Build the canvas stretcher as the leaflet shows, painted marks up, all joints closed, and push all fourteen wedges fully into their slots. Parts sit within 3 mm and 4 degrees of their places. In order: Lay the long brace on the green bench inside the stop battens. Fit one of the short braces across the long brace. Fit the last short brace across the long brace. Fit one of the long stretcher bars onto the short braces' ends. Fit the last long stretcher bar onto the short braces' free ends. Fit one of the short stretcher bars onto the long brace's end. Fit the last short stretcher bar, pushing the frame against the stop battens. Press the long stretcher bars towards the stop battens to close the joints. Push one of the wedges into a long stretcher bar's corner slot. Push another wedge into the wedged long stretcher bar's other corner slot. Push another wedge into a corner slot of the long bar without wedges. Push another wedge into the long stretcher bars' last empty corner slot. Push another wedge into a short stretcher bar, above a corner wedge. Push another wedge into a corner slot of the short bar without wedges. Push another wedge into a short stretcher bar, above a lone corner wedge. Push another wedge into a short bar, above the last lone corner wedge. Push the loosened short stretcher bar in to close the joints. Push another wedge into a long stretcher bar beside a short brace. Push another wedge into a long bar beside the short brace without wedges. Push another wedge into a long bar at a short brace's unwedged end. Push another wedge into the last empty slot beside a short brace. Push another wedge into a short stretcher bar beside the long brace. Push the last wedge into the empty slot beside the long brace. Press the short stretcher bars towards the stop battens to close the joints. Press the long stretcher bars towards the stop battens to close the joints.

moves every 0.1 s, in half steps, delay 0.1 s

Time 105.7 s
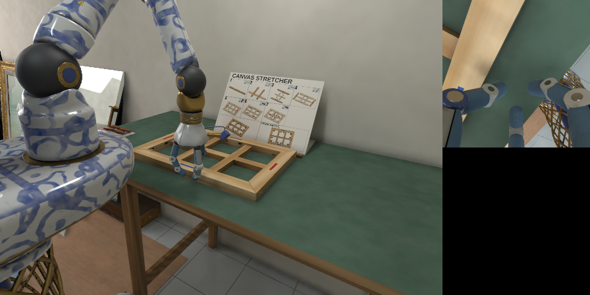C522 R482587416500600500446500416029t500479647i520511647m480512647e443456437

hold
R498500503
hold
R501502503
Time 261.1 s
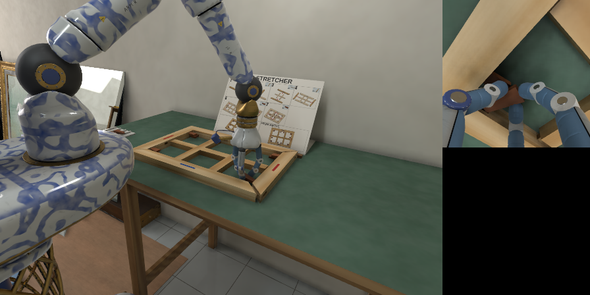C522 R521593430503600498534501594018t500480648i511505648m483509649e472465420

hold
hold
hold
R499500502503500502500
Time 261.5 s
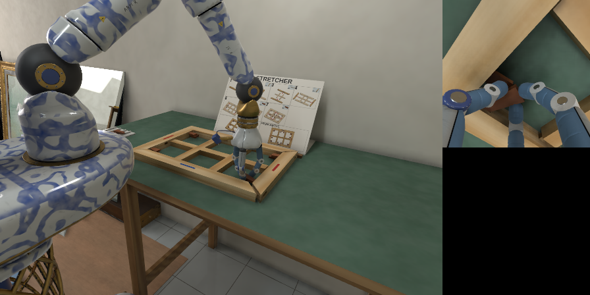C522 R521593430503600498534501594018t500480648i511505648m483509649e472465420

R500500500507500504500
R503500499
R504500498
R503500499
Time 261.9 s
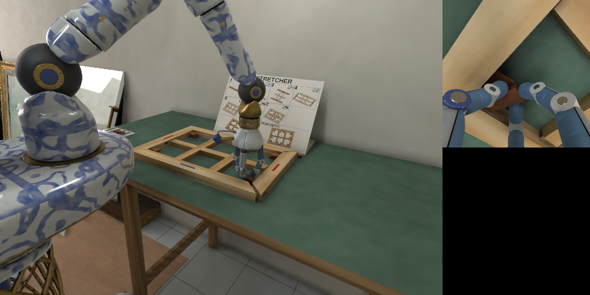C522 R522593429501600501534499594018t500480648i511505648m483509649e473465418

R502502497
R501502498
hold
hold
